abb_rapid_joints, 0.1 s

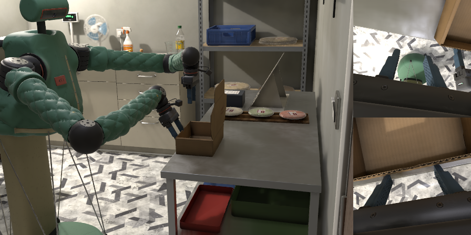R joints 72 33 -84 119 44 -91 83, 713 -7 40, 50 0 -87, 1 -100 0, 80. L joints 75 46 -69 113 84 -103 63, 717 184 155, 0 0 -100, -3 -100 0, 45. Torso joints 644. Base. Camera 1243 -1705 666, -29 91 -29, 95 29 -4
T_ROB_R: MoveAbsJ [71.7,32.6,-83.7,119.4,44.3,-91.0,83.3], vmax, fine, tool0;
T_ROB_R: g_MoveTo 79.8;
T_ROB_L: MoveAbsJ [75.3,45.7,-68.6,112.8,83.9,-103.5,62.6], vmax, fine, tool0;
T_ROB_L: g_MoveTo 45.4;
Set_torso [644.2];
Set_base [0.0,0.0,0.0];

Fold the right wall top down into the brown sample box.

T_ROB_R: MoveAbsJ [71.9,32.2,-83.2,116.6,44.5,-89.7,81.3], vmax, fine, tool0;
Set_base [0.1,-0.1,0.0];
